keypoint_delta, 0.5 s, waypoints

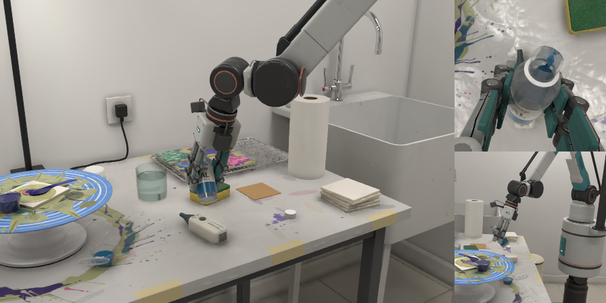R -52 414 1042, -24 95 20, 89 14 42, 40. Camera 534, 0 32 95, 100 0 0

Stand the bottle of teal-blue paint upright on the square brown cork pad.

R573534584532462623534447587
